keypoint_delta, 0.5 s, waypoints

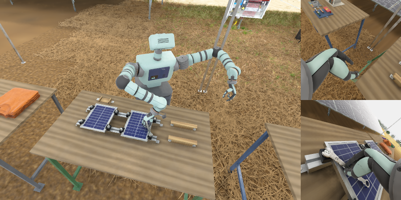R 5 891 646, 2 99 -15, -97 -2 -25, 9, tips 13 28 104, 18 50 106, 4 50 106. L 598 775 832, -64 68 -35, -75 -47 46, 15, tips 13 -20 104, 13 -59 105, 5 -37 62. Base. Camera 966, 2 70 72, 100 -3 0

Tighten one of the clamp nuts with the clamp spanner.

R495499497493500501512500503t501508498i499492497m500494498 L500500500t500500500i500500500m500500500 B500500500
